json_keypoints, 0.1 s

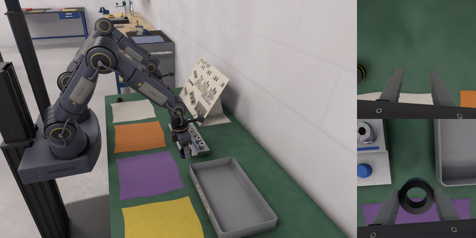R 526 -308 946, 18 0 -98, 0 -100 0, 49. L 557 209 940, 23 -4 -97, -12 -99 1, 39. Base. Camera 262 -1088 1596, 25 82 -51, 96 -29 0
{"right": {"points": [504.6, -307.1, 1063.8, 526.1, -272.9, 945.6, 525.9, -342.3, 945.9]}, "left": {"points": [529.3, 214.1, 1056.4, 553.1, 180.3, 940.0, 559.9, 238.6, 939.2]}, "base": [0.0, 0.0, 0.000]}

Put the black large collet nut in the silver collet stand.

{"right": {"points": [519.6, -287.4, 1056.8, 541.3, -257.9, 938.7, 541.1, -317.4, 938.8]}, "left": {"points": [530.3, 261.8, 1050.5, 552.1, 229.9, 933.2, 554.3, 288.6, 932.4]}}
